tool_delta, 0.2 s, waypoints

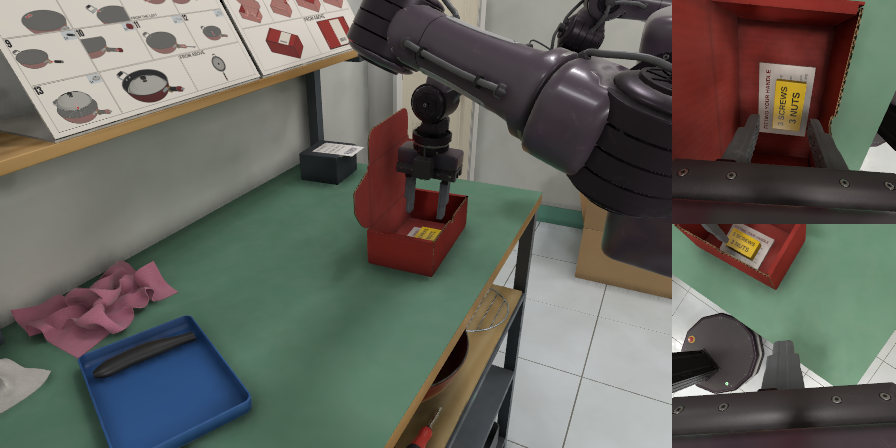R 372 336 1037, -43 90 -13, -13 8 99, 0. L 150 430 916, -5 100 3, 88 6 -46, 51. Base. Camera 512, -2 44 90, 100 5 0

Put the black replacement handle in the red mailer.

R500500500500500500501 L468501469496500500500 B500500500
